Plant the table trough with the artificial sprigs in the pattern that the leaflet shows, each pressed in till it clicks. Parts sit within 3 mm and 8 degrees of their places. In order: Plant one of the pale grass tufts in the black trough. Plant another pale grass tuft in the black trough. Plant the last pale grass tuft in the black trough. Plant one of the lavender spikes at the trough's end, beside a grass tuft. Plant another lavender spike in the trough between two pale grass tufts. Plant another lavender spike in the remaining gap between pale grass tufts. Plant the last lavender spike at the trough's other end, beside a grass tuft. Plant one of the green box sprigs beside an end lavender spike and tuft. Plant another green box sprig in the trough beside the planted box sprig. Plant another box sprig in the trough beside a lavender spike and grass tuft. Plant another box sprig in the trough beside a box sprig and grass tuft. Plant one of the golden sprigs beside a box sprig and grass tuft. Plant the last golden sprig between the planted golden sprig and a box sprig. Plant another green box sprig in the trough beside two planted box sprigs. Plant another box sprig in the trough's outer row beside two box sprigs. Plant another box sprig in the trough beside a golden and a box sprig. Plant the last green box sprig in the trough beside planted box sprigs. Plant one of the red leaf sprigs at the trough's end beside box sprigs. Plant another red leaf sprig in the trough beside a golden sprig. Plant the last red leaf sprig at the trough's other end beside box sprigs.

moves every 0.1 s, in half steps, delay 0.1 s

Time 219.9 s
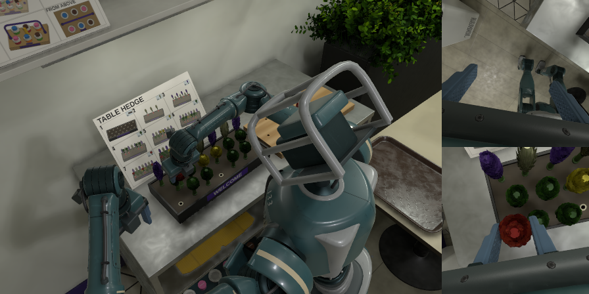C545 R453718435479594526577499564042e517671476 L438680355500600499554501584110e451654288

R488558482
R496542494
R500522498
R500508500
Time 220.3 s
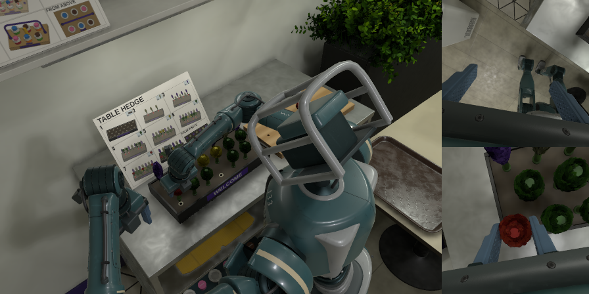C545 R451729431478594527576500565042e513678472 L438680355500600499554501584110e451654288

hold
hold
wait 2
R502500498
R504504498
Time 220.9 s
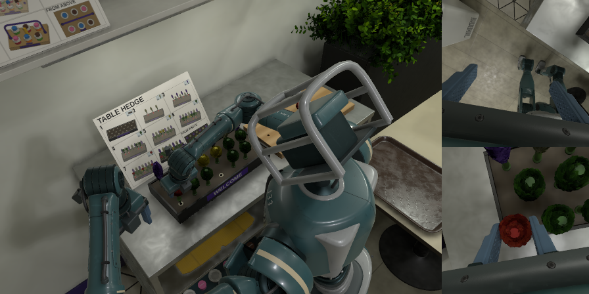C545 R451730431478594526576500565042e513679472 L438680355500600499554501584110e451654288

R502514502
R498520506
R498514504
hold
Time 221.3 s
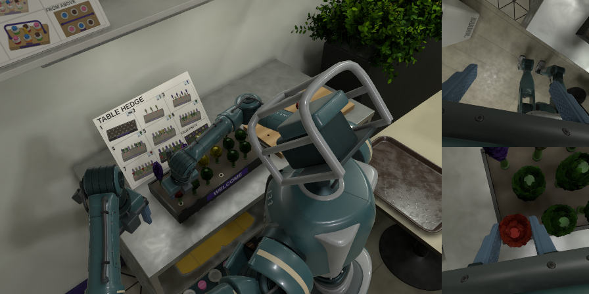C545 R451733432478594526576500565042e513680473 L438680355500600499554501584110e451654288

R500502500
hold
R500502500
R500510500e500498500
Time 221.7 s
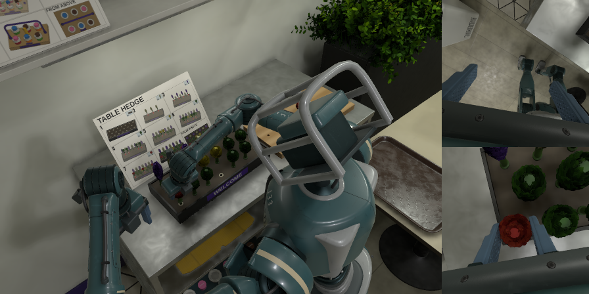C545 R451733432478594526576500565042e513681473 L438680355500600499554501584110e451654288

R502522498
R502528498
R500528498
R500522500
